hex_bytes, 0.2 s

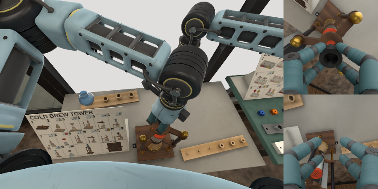R 141 396 323, 0 100 0, 100 0 -3, 30, tips 18 -23 131, 19 23 131, -19 23 131, -19 -23 131. L 68 380 139, 0 100 0, 72 0 69, 16, tips 19 16 130, 19 -16 131, -19 -17 131, -19 17 131. Base. Camera 776, 0 85 52, 100 0 0

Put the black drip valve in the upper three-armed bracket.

800800800800800800BA08008008008008008008008008008008008007FC80584680E7F8800FE4800800800800800800800800800800800800800800800
